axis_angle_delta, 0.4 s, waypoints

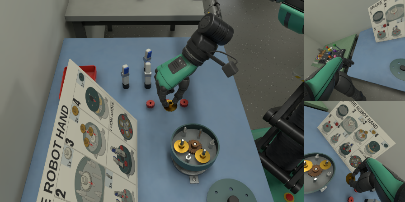R 511 -282 132, 0 1 -100, 95 -33 0, 3, tips 15 34 125, 16 59 126, 6 45 63, -10 43 56, -22 42 51. L 542 177 242, 0 0 -100, -100 0 0, 96, tips 15 12 123, 21 -106 124, 4 -106 125, -12 -107 122, -28 -104 102. Base. Camera 849 8 686, -42 -46 -78, -75 66 2

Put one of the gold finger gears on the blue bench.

right position: 0.5 -3.6 -8.1; rotation: 0.00 -0.04 1.00 17.0; gripper: 0.0; thumb: 0.1 1.1 -0.3; index: 0.1 -1.1 -0.4; middle: 0.0 0.0 0.1; ring: 0.0 0.0 0.0; little: 0.0 0.0 0.0
left position: 0.0 0.1 0.0
base: 0.0 0.0 0.0
